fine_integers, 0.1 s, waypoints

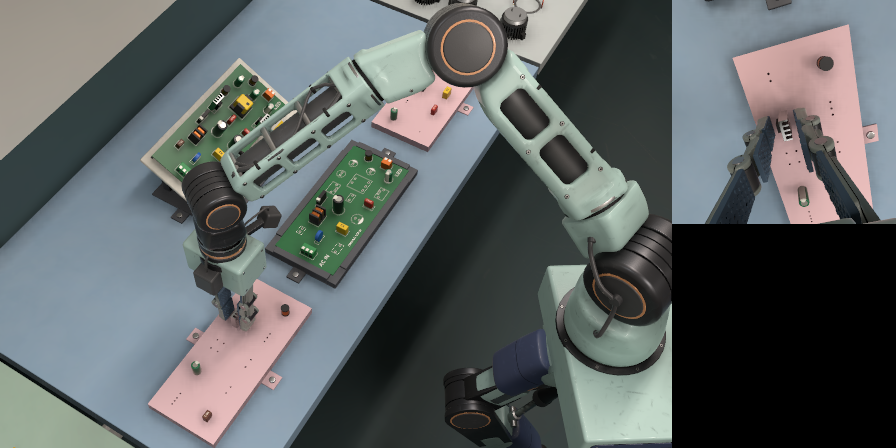R 558 -81 42, 0 0 -100, -84 55 0, 25. Base. Camera 432 569 1158, -2 -59 -81, -100 4 0
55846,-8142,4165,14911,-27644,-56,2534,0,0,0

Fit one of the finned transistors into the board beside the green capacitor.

55856,-8145,4189,14872,-27582,-32,700,-2,0,-2
